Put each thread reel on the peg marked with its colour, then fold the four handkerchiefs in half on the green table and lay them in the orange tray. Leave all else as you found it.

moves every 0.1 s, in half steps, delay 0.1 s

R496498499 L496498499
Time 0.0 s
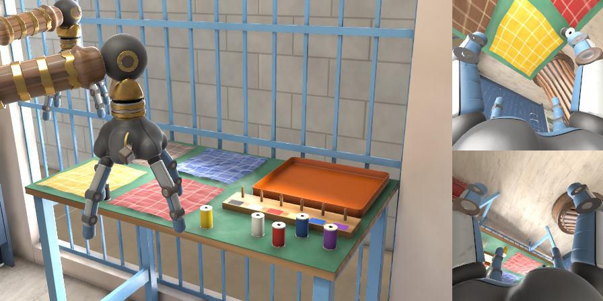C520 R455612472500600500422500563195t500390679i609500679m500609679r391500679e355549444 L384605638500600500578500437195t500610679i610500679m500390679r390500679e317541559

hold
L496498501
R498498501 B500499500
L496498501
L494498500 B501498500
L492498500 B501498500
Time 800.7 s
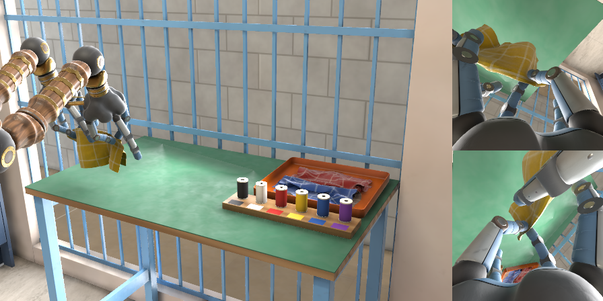C520 R413626628510591541572465560000t500489675i616500677m500508673r384500677e373593504 L379627649530594515425533443000t500512678i616500677m500494674r384500676e331588541

R502492501499498496500 L503486503503498497500
R502494499 L501490502
R500496500499500498500 L500494500502500499500
hold
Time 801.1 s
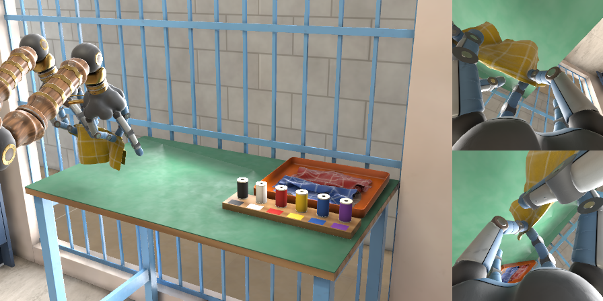C520 R414625628512591540571464561000t500489675i616500677m500508673r384500677e373592506 L379624650531593517426535443000t500512678i616500677m500494674r384500676e331588541

R499498498
hold
hold
hold
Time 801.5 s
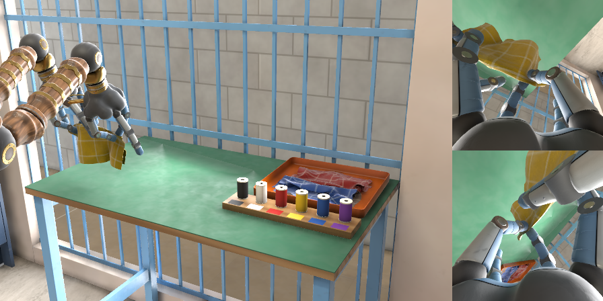C520 R414625629512591540571464561000t500489675i616500677m500508673r384500677e373592506 L379624650531593517426535443000t500512678i616500677m500494674r384500676e331588541

hold
hold
hold
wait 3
B502498500
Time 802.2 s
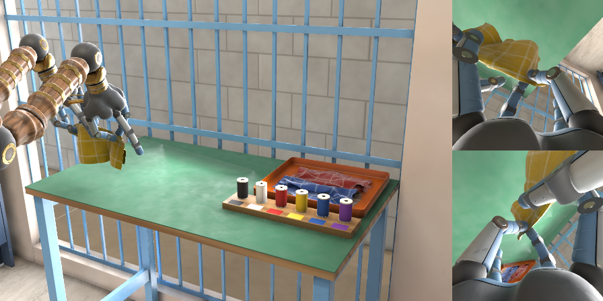C520 R414625628512591540571464561000t500489675i616500677m500508673r384500677e373592506 L379624650531593517426535443000t500512678i616500677m500494674r384500676e331588541

B506492500
B512484500
B518477500
B524471499
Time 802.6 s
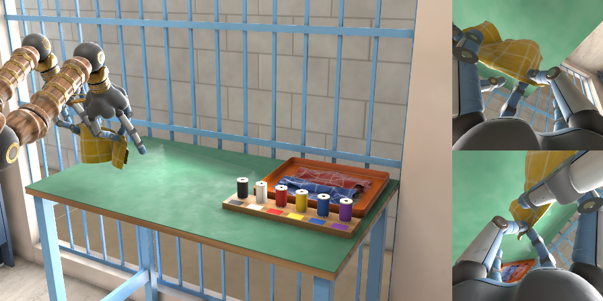C520 R419625629513591540570463561000t500489675i616500677m500508673r384500677e381592507 L384624651532593517426536443000t500512678i616500677m500494674r384500676e339588542

B529465499
B532460499
B535456499
B538453499
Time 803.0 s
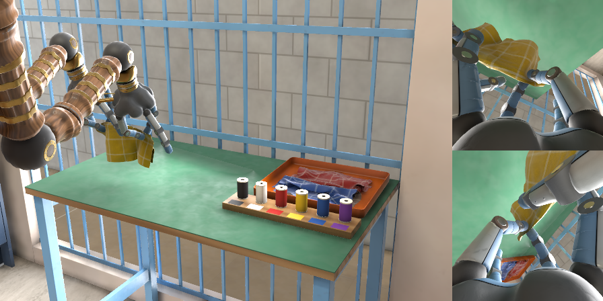C520 R441625632513591540571464561000t500489675i616500677m500508673r384500677e403592510 L407625654532593517426535443000t500512678i616500677m500494674r384500676e362588545

B541450499
B542448499
B542448499
B541449499
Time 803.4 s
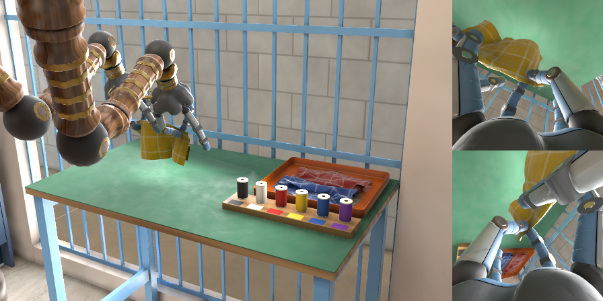C520 R471625636513591540571464561000t500489675i616500677m500508673r384500677e433592514 L436625658532593517425535443000t500512678i616500677m500494674r384500676e391588550

B540450499
B539452499
B536455499
B532460500
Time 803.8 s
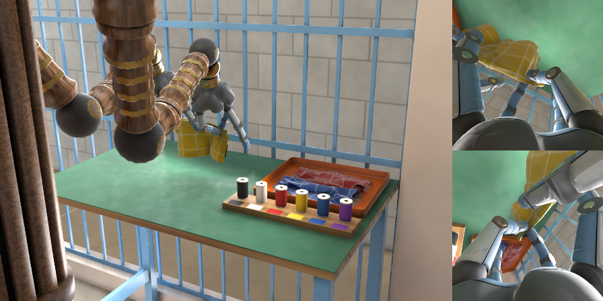C520 R499625639513591540571464560000t500489675i616500677m500508673r384500677e460592517 L465624661532593517425535444000t500512678i616500677m500494674r384500676e419588553

B528465500
B524471499
B519477499
B513484500
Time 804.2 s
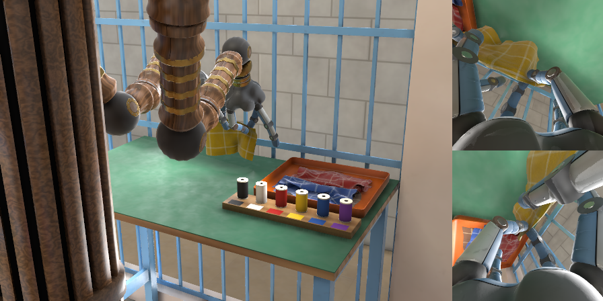C520 R519625642513591540571464560000t500489675i616500677m500508673r384500677e478592519 L485624664531593517425535444000t500512678i616500677m500494674r384500677e436588555

B507491500
hold
hold
hold
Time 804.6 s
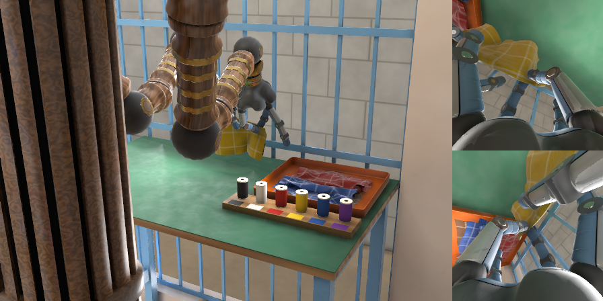C520 R523625642513591540571464560000t500489675i616500677m500508673r384500677e480592520 L489624664531593517425535444000t500512678i616500677m500494674r384500677e439588556

hold
hold
hold
hold
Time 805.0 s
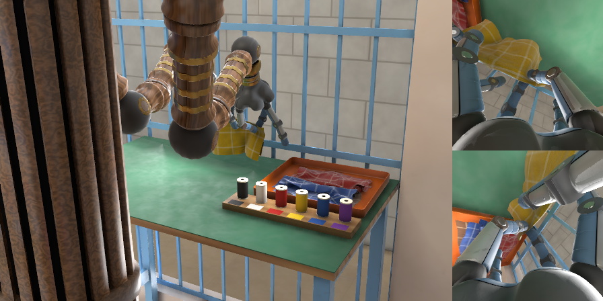C520 R522625642513591540571464560000t500489675i616500677m500508673r384500677e480592520 L488624664532593517425535444000t500512678i616500677m500494674r384500677e439588556

hold
hold
hold
hold
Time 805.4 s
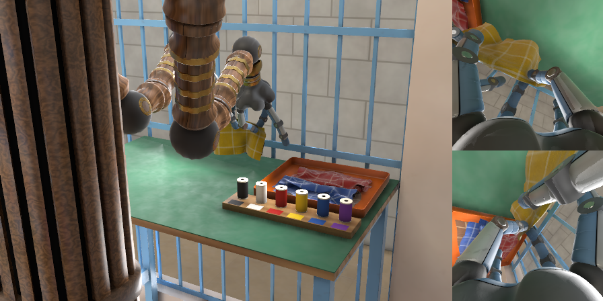C520 R523625642513591540571464560000t500489675i616500677m500508673r384500677e480592520 L488624664532593517425535444000t500512678i616500677m500494674r384500677e439588556

hold
hold
hold
hold
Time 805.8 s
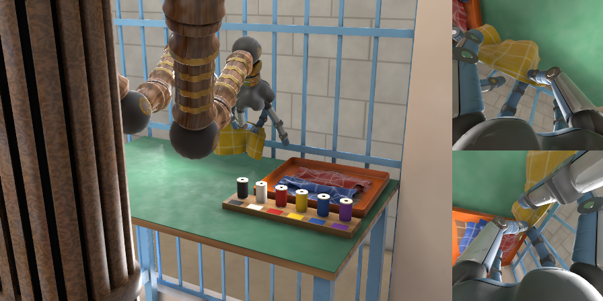C520 R523625642513591540571464560000t500489675i616500677m500508673r384500677e480592520 L488624664532593517425535444000t500512678i616500677m500494674r384500677e439588556

hold
hold
R507496496 L505496496
R513494494 L513494494502500499500
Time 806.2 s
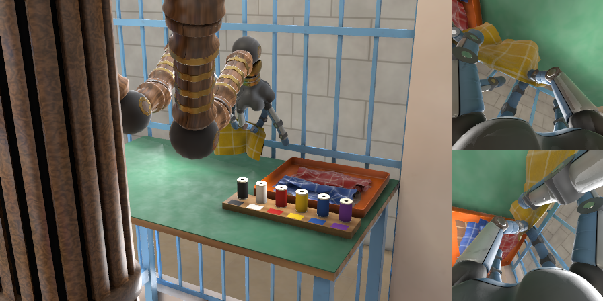C520 R523625642513591540571464560000t500489675i616500677m500508673r384500677e481592520 L489624664532593517425535444000t500512678i616500677m500494674r384500677e439588556

R521490494502500499500 L523490492
R529488492 L528488490502500499500
R539486490501500498500 L536486488504498499500
R542484488 L542486487504498499500
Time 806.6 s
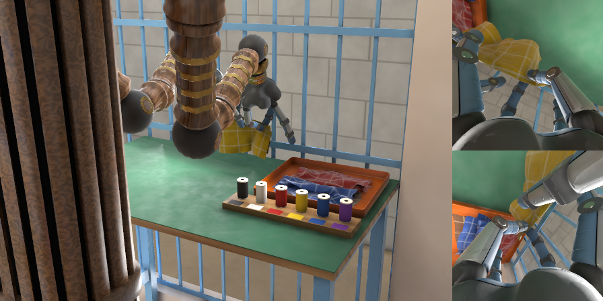C520 R530623641514590540571462560000t500489675i616500677m500508673r384500677e482592520 L495622663532593519426537444000t500512678i616500677m500494674r384500677e441587555

R544482488503500497500 L542484487504500499500
R547482489 L544484486504500499500
R544486488501500498500 L546486485504498499500
R544488488 L544488486504498499500
